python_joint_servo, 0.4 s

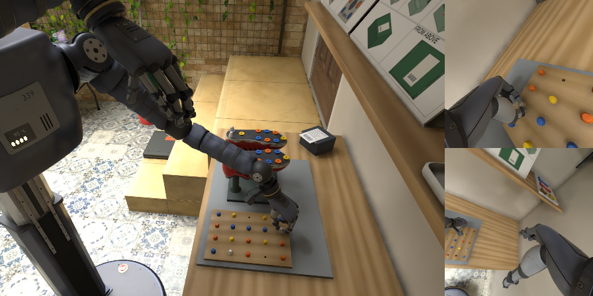R joints 120 10 -78 101 -95 102 -91, 439 55 613, 0 0 -100, 100 0 0, 96, tips 15 -12 123, 21 106 124, 4 106 125, -13 107 122, -28 104 102. L joints 30 27 -24 52 43 -39 -12, 633 350 40, 0 0 -100, -99 14 0, 4, tips 15 -34 124, 16 -60 125, 7 -44 67, -10 -40 59, -21 -40 54. Torso joints 874. Base. Camera 718 -269 843, -35 71 -61, 89 45 0
right.servo_j([2.092, 0.176, -1.353, 1.755, -1.657, 1.785, -1.586])
right.gripper.move(0.096)
right.move_thumb(0.015, -0.012, 0.123)
right.move_index(0.021, 0.106, 0.124)
right.move_middle(0.004, 0.106, 0.125)
right.move_ring(-0.013, 0.107, 0.122)
right.move_little(-0.028, 0.104, 0.102)
left.servo_j([0.522, 0.478, -0.427, 0.909, 0.754, -0.682, -0.206])
left.gripper.move(0.004)
left.move_thumb(0.015, -0.034, 0.124)
left.move_index(0.016, -0.060, 0.125)
left.move_middle(0.007, -0.044, 0.067)
left.move_ring(-0.010, -0.040, 0.059)
left.move_little(-0.021, -0.040, 0.054)
torso.move(0.874)
base.move(0.000, 0.000, 0.000)

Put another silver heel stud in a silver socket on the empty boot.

left.servo_j([0.422, 0.529, -0.345, 1.230, 0.477, -0.887, 0.221])
left.gripper.move(0.000)
left.move_thumb(0.016, -0.041, 0.122)
left.move_index(0.016, -0.054, 0.124)
left.move_middle(0.007, -0.045, 0.064)
left.move_ring(-0.010, -0.041, 0.058)
left.move_little(-0.021, -0.041, 0.052)
